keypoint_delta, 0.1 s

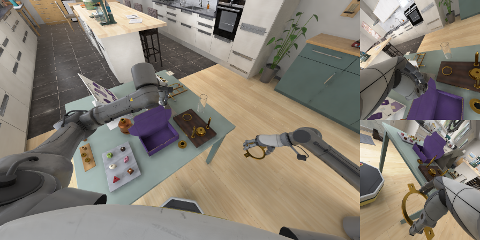R 434 644 296, 0 100 0, -92 0 40, 97, tips 9 -5 134, 26 108 136, 7 109 135, -11 47 60. L -86 428 470, 0 100 0, -17 0 -99, 3, tips 17 -40 133, 26 -60 134, 7 -60 135, -11 -47 60. Base. Camera 737, 0 78 63, 100 0 0

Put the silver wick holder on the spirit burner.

R500499500487501506513501494t500525502i499488502m501487501r500500500 L553512501502500505500500496t500485494i498507497m500509496r500500500
